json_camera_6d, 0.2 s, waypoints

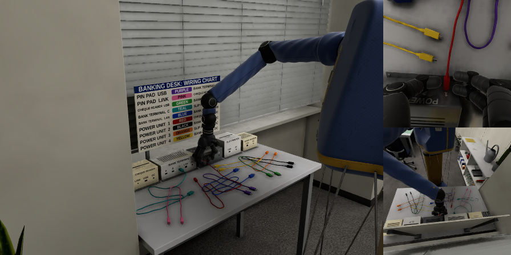R 77 197 1711, -6 93 37, -77 19 -61, 22, tips 0 -23 158, 15 21 160, -15 22 160. Camera 721, -2 -96 -29
{"arm": {"position": [0.077, 0.197, 1.711], "rotation": [0.634, 0.323, -0.703, -0.771, 0.193, -0.607], "gripper": 0.022, "thumb": [0.000, -0.023, 0.158], "index": [0.015, 0.021, 0.160], "middle": [-0.015, 0.022, 0.160]}}

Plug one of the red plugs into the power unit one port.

{"arm": {"position": [0.083, 0.186, 1.694], "rotation": [0.632, 0.322, -0.705, -0.773, 0.193, -0.605], "gripper": 0.025, "thumb": [0.000, -0.025, 0.158], "index": [0.015, 0.023, 0.160], "middle": [-0.015, 0.025, 0.160]}}
